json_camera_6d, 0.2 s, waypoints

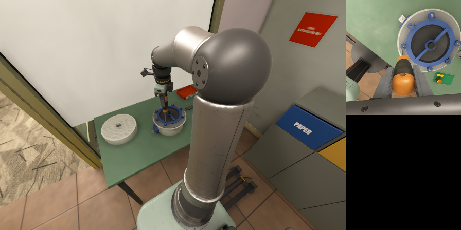R -44 -68 646, 0 68 73, 23 -71 66, 31. Base. Camera 723, 0 -68 -73
{"arm": {"position": [-0.044, -0.068, 0.646], "rotation": [-0.972, -0.171, 0.160, 0.234, -0.710, 0.664], "gripper": 0.031}, "base": [0.000, 0.000, 0.000]}

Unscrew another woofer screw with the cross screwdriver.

{"arm": {"position": [-0.045, -0.067, 0.649], "rotation": [-0.959, 0.205, -0.194, -0.282, -0.703, 0.653], "gripper": 0.021}, "base": [0.000, 0.000, 0.000]}
